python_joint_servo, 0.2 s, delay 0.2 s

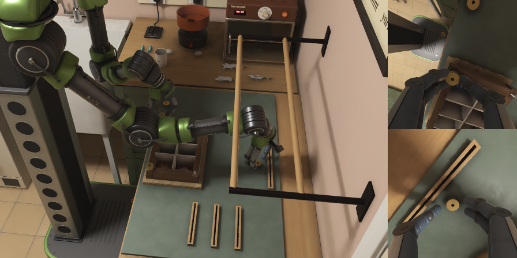R joints -6 34 67 25 -74 137, 705 -110 40, -3 -3 -100, -67 -74 4, 42, tips 0 -30 146, 12 30 146, -12 30 147. L joints -46 -6 134 -33 -104 -134, 344 24 97, -4 -1 -100, 97 25 -5, 16, tips 0 19 145, 12 -14 147, -12 -13 146. Torso joints 660. Base. Camera 575 -1070 1091, -7 72 -69, 99 11 1
right.servo_j([-0.111, 0.600, 1.178, 0.440, -1.284, 2.394])
right.gripper.move(0.042)
right.move_thumb(0.000, -0.030, 0.146)
right.move_index(0.012, 0.030, 0.146)
right.move_middle(-0.012, 0.030, 0.147)
left.servo_j([-0.808, -0.105, 2.332, -0.581, -1.822, -2.342])
left.gripper.move(0.016)
left.move_thumb(0.000, 0.019, 0.145)
left.move_index(0.012, -0.014, 0.147)
left.move_middle(-0.012, -0.013, 0.146)
torso.move(0.660)
base.move(0.000, 0.000, 0.000)

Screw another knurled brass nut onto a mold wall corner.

right.servo_j([-0.113, 0.598, 1.141, 0.442, -1.254, 2.365])
right.gripper.move(0.028)
right.move_thumb(0.000, -0.022, 0.146)
right.move_index(0.012, 0.022, 0.146)
right.move_middle(-0.012, 0.022, 0.147)
left.servo_j([-0.810, -0.120, 2.313, -0.577, -1.793, -2.322])
left.gripper.move(0.001)
left.move_thumb(0.000, 0.005, 0.141)
left.move_index(0.012, 0.000, 0.140)
left.move_middle(-0.012, -0.002, 0.142)
